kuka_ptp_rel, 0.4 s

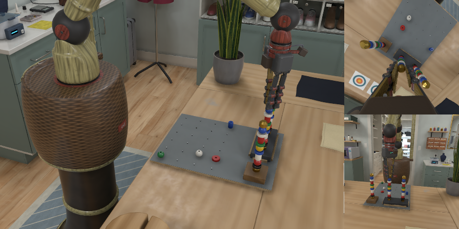R joints -3 33 22 67 0 59 146, 733 44 231, -1 0 -100, -60 80 1, 22. Torso joints 378. Base. Camera 800 -1042 833, -30 79 -53, 94 35 0

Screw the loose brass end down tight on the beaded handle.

PTP_REL {A1 -0.17, A2 0.05, A3 -0.04, A4 -0.03, A5 -0.57, A6 0.24, A7 14.60}
GRIP(37.5)
